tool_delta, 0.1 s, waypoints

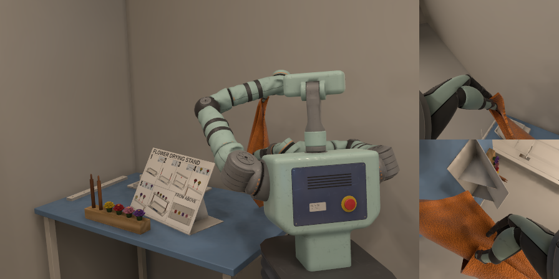R 200 472 1800, 11 33 94, -99 1 11, 21, tips 13 16 105, 13 63 106, 5 36 62. L 211 232 1816, -12 79 60, 35 60 -72, 0, tips 11 -35 106, 14 -48 107, 5 -38 52. Base. Camera 746, -1 21 98, 100 2 0

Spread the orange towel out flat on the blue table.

R496495502518498500503t500499500i500501500m500500500 L500501500500500500501t505474490i505528488m500500500 B501500501
